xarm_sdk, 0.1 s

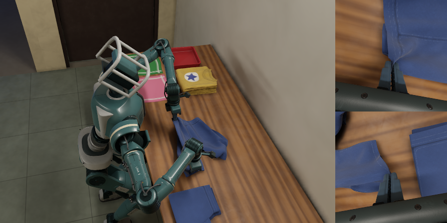R 323 -346 104, 10 11 -99, 0 -99 -11, 3. L 334 0 103, 11 -2 -99, 0 -100 2, 4. Base. Camera -81 -1158 1384, 21 67 -71, 97 -26 5
right.set_servo_cartesian([322.8, -345.7, 103.6, -173.9, -5.4, -0.6])
right.set_gripper_position(20)
left.set_servo_cartesian([333.6, -0.1, 103.2, 178.9, -6.5, 0.0])
left.set_gripper_position(29)
base.move(0.0, 0.0, 0.0)

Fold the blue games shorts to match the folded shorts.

right.set_servo_cartesian([304.0, -350.7, 80.9, -175.0, -2.7, -0.8])
right.set_gripper_position(0)
left.set_servo_cartesian([314.1, 5.1, 79.7, 180.3, -3.8, -0.2])
left.set_gripper_position(0)
